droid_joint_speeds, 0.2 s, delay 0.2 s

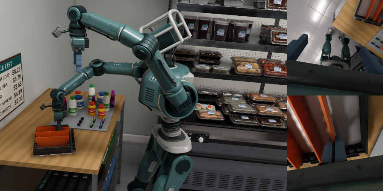R joints 88 31 -112 69 -82 69 -143, 554 -223 52, -2 0 -100, -2 -100 0, 3. L joints 145 11 -127 55 -35 106 -146, 479 124 521, 0 0 -100, 0 -100 0, 110. Torso joints 472. Base. Camera 573 1339 850, -29 -89 -35, -96 28 7

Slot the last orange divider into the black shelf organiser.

[0.07, 0.06, -0.02, 0.17, -0.07, -0.01, 0.13, 0.85, 0.04, 0.03, 0.01, 0.08, 0.01, -0.02, 0.03, 0.00, 0.000, 0.000, 0.000, 0.00]
